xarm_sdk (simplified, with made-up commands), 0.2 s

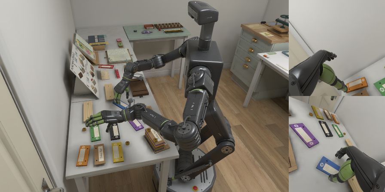R 485 7 58, 0 0 -100, 56 83 0, 66, tips 15 6 125, 23 87 126, 6 87 126, -10 40 66, -22 39 60. L 523 388 180, 64 22 -74, -70 -24 -67, 96, tips 15 12 123, 21 -106 124, 4 -106 125, -13 -107 122, -28 -104 102. Base. Camera 206 1108 927, 10 -80 -60, -99 -13 1
right.set_servo_cartesian([485.3, 7.1, 57.8, -179.9, 0.3, 145.7])
right.set_gripper_position(587)
right.move_thumb(14.9, 6.0, 125.0)
right.move_index(23.3, 87.1, 125.8)
right.move_middle(6.4, 87.5, 125.7)
right.move_ring(-9.5, 39.8, 66.0)
right.move_little(-21.5, 38.7, 59.5)
left.set_servo_cartesian([523.4, 388.0, 180.0, -137.7, -0.3, -70.9])
left.set_gripper_position(850)
left.move_thumb(15.1, 12.0, 123.1)
left.move_index(21.1, -105.7, 124.2)
left.move_middle(4.0, -106.2, 125.3)
left.move_ring(-12.5, -106.9, 121.5)
left.move_little(-28.1, -104.4, 102.2)
base.move(0.0, 0.0, 0.0)

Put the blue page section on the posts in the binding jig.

right.set_servo_cartesian([485.4, 7.5, 40.7, -180.2, 0.0, 146.2])
right.set_gripper_position(546)
right.move_thumb(14.9, 8.0, 125.0)
right.move_index(23.4, 84.1, 125.8)
right.move_middle(6.4, 84.5, 125.7)
right.move_ring(-9.5, 39.8, 66.2)
right.move_little(-21.4, 38.7, 59.6)
left.set_servo_cartesian([523.8, 387.7, 179.9, -137.8, -0.2, -70.9])
base.move(-0.1, -0.1, 0.0)
